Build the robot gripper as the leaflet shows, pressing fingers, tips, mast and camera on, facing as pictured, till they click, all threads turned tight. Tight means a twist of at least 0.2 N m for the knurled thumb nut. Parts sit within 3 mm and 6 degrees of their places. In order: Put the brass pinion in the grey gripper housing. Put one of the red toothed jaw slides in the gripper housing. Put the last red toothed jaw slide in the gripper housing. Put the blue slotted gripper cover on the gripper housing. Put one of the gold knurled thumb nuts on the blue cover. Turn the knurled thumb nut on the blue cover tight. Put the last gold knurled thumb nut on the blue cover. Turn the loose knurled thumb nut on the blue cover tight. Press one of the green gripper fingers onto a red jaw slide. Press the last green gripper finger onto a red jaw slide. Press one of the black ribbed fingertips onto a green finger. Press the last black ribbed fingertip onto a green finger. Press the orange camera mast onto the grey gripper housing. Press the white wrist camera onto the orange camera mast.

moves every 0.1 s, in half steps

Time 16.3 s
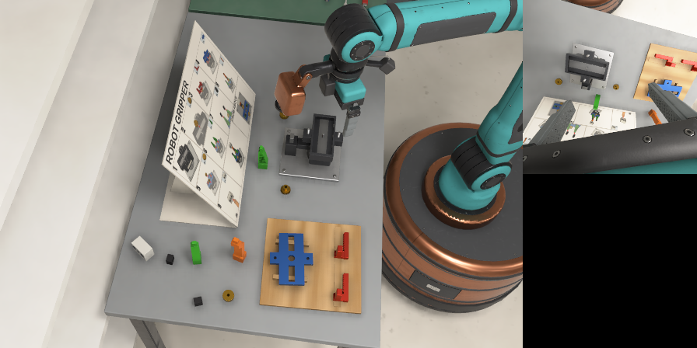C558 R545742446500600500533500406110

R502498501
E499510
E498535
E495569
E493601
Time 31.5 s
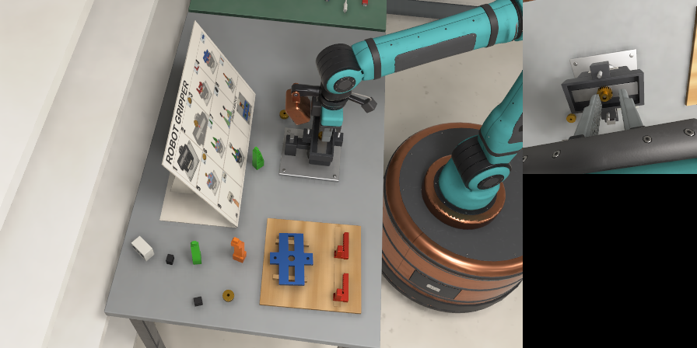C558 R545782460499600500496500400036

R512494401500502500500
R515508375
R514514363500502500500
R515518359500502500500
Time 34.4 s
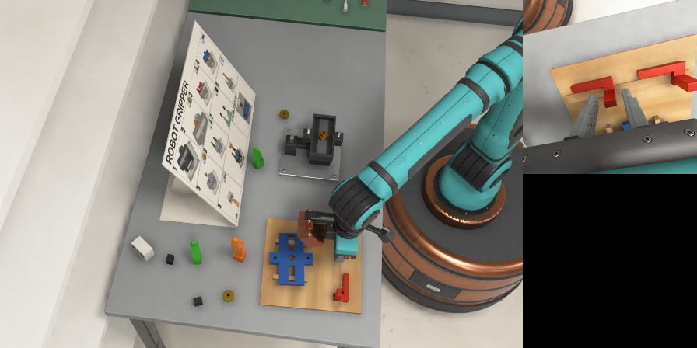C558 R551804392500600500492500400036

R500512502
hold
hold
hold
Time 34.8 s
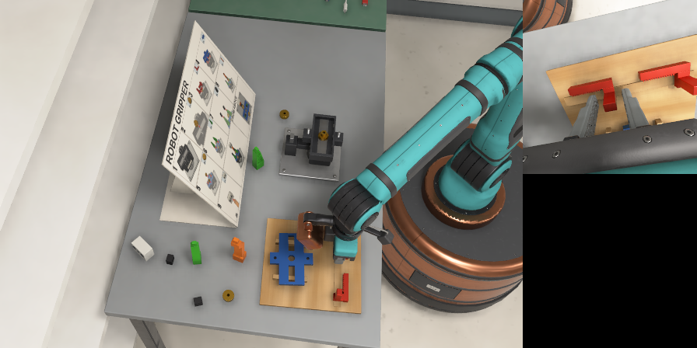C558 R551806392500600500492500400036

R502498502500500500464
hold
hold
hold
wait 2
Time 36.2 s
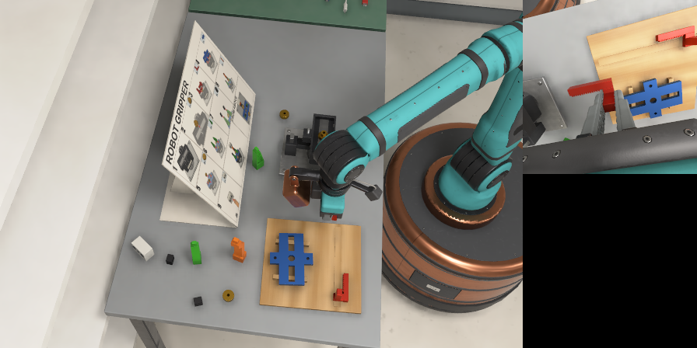C558 R542785411500600500491500400015

R471456643
R482464646502504502500
R497472645
R507480640
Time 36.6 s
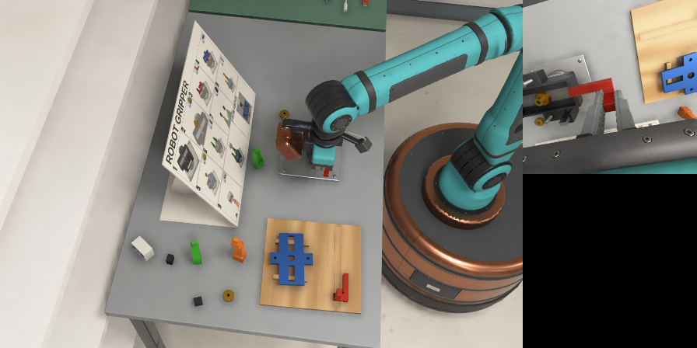C558 R539779436500600500489500401015

R516488623502502500500
R522496600
R520506566
R515512538
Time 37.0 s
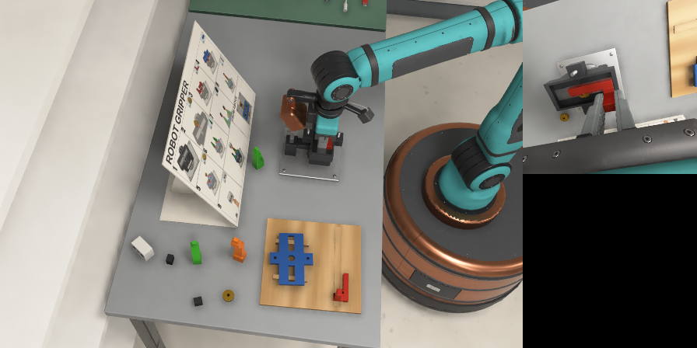C558 R542779453500600500488500401015

R508510517
hold
R504498501
hold
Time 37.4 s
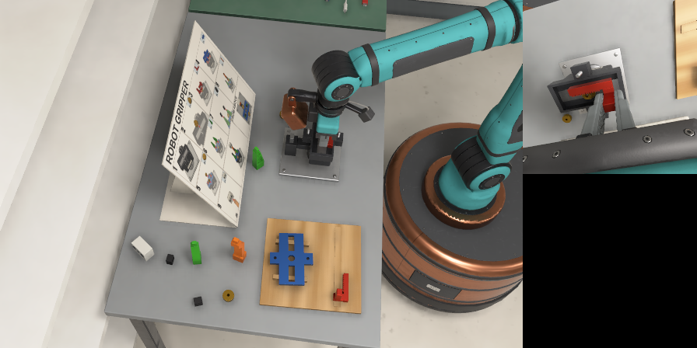C558 R543780454500600500488500401015

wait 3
R502498500
hold
hold
R502500500
R502502500498500500500
R502506500
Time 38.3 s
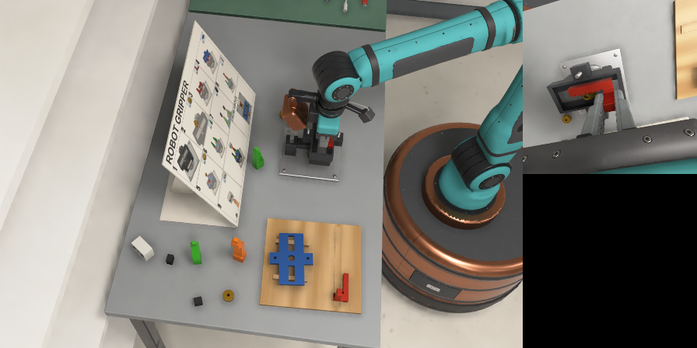C558 R543780454500600500488500401015

R502508500
R502510500
R502510500
R502510500
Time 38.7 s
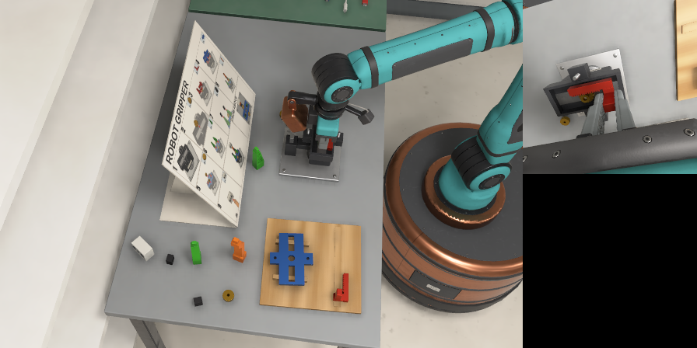C558 R543782454500600500488500401015

R502510500
R502512500
R502512502
R502510502
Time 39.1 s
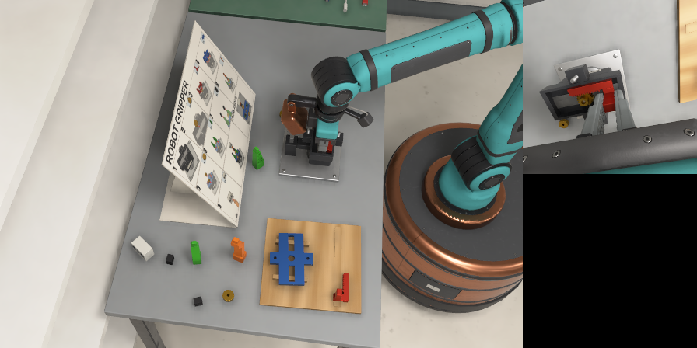C558 R543785454500600500488500401015

R502510502
R502508500
hold
hold
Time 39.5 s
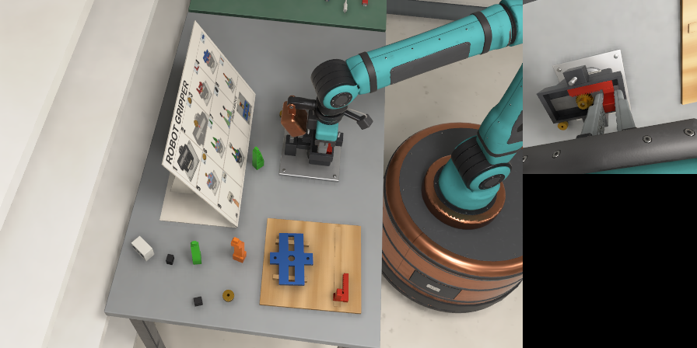C558 R543787454500600500488500401015

R502500500500500500514
hold
hold
hold
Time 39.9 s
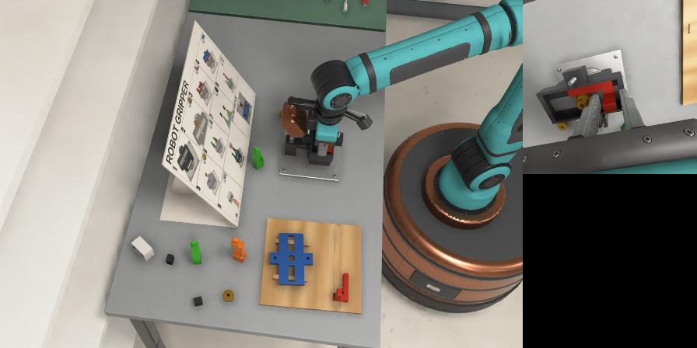C558 R543787454500600500488500401029

R502496502
R502484500
R502470500
R502454500
R501448496498500500503
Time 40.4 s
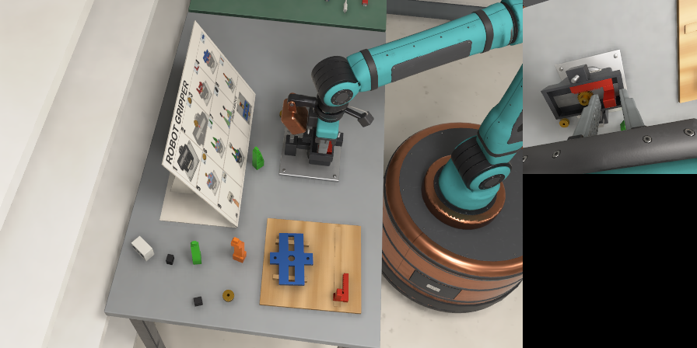C558 R543783454500600500488500401029

R503458473498506500500
R505476445500516500500
R508494408500536500500
R512506383500554500500
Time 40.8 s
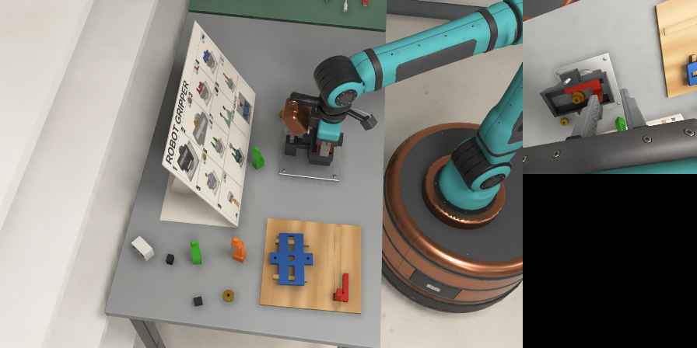C558 R543778446500600500479500402032

R512514366500568500500
R512520360500574500500
R512522359497576499500
R512524358497576499500
